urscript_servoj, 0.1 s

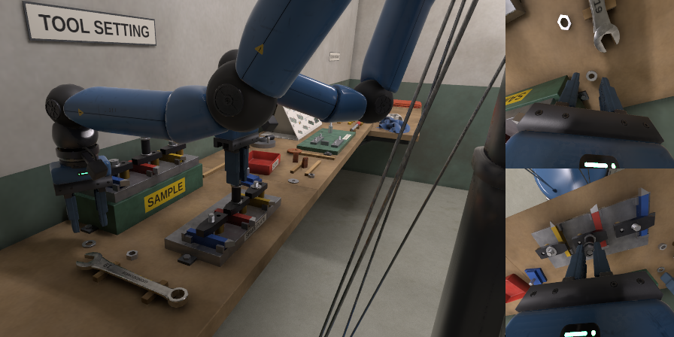R joints -43 8 101 0 -109 50, 371 55 120, 0 0 -100, 13 99 0, 18. L joints 6 25 65 0 -90 -36, 583 265 56, 0 0 -100, 51 86 0, 38. Torso joints 826. Base. Camera 50 645 375, 41 -85 -33, -90 -44 3
servoj([-0.7483, 0.1353, 1.7630, 0.0031, -1.9021, 0.8799]) # right
rq_move(206) # right
servoj([0.1007, 0.4377, 1.1304, 0.0047, -1.5644, -0.6317]) # left
rq_move(151) # left
set_torso([0.826])
set_base([0.000, 0.000, 0.0000])

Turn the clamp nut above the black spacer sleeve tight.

servoj([-0.7483, 0.1376, 1.7620, 0.0047, -1.9015, 1.3865]) # right
rq_move(227) # right
servoj([0.1013, 0.4382, 1.1288, 0.0051, -1.5634, -0.6323]) # left
set_base([0.000, 0.000, 0.0001])
